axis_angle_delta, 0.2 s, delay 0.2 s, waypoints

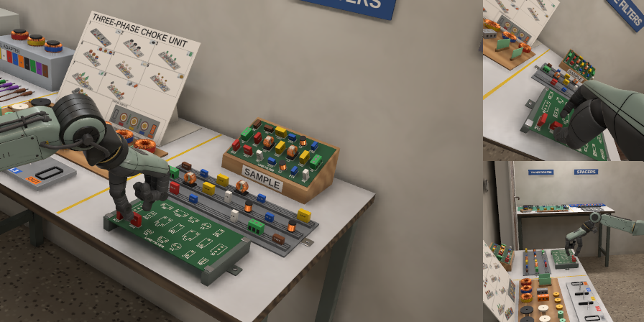R 471 88 69, 7 3 -100, 92 39 7, 12, tips 19 34 148, 21 79 150, 8 51 85, -13 49 75. Base. Camera 213 -753 628, 44 78 -45, 89 -43 12

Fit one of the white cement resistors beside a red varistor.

position: 7.9 2.1 2.2; rotation: -0.02 0.94 0.34 0.1; thumb: 0.0 0.0 0.0; index: 0.0 0.0 -0.1; middle: -0.1 0.1 0.5; ring: 0.0 -0.1 0.4
base: 0.0 0.0 0.0
